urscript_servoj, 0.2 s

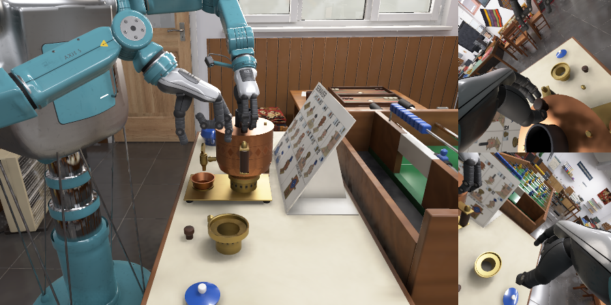R joints 61 33 -56 109 39 -79 41, 535 -107 289, 7 3 -100, 94 33 8, 47, tips 15 4 124, 15 89 125, 6 44 74. L joints 105 44 -120 101 87 -29 8, 512 151 234, 0 1 -100, -63 77 1, 26, tips 15 -26 124, 24 -68 125, 6 -68 125. Torso joints 344. Base. Camera 842 -663 529, -39 83 -40, 91 42 -1
servoj([1.0730, 0.5817, -0.9754, 1.9056, 0.6803, -1.3773, 0.7165]) # right
rq_move(130) # right
set_thumb([0.015, 0.004, 0.124]) # right
set_index([0.015, 0.089, 0.125]) # right
set_middle([0.006, 0.044, 0.074]) # right
servoj([1.8239, 0.7654, -2.0964, 1.7643, 1.5101, -0.5072, 0.1435]) # left
rq_move(185) # left
set_thumb([0.015, -0.026, 0.124]) # left
set_index([0.024, -0.068, 0.125]) # left
set_middle([0.006, -0.068, 0.125]) # left
set_torso([0.344])
set_base([0.000, 0.000, 0.0000])

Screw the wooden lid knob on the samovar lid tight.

servoj([1.0711, 0.5816, -0.9762, 1.9032, 0.6791, -1.3742, 0.7157]) # right
rq_move(129) # right
set_thumb([0.016, 0.004, 0.124]) # right
set_index([0.015, 0.090, 0.125]) # right
servoj([1.8380, 0.7546, -2.1161, 1.8530, 1.1143, -0.5828, 0.7381]) # left
rq_move(183) # left
set_thumb([0.016, -0.026, 0.124]) # left
set_index([0.024, -0.067, 0.125]) # left
set_torso([0.345])
